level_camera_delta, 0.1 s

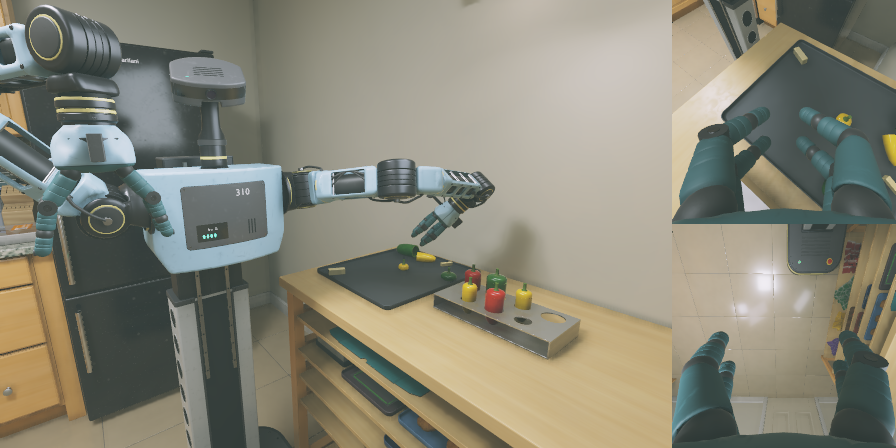R -295 111 435, 0 100 0, 80 0 60, 112, tips 19 -66 131, 19 66 131, -19 66 131, -19 -66 131. L 257 290 1039, -67 71 21, 29 0 96, 30, tips 19 24 131, 19 -23 131, -19 -23 131, -19 22 131. Base. Camera 1330, 0 23 97, 100 1 0

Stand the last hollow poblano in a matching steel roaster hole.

L502493519503494495531t500515500i500484500m500484500r500517500
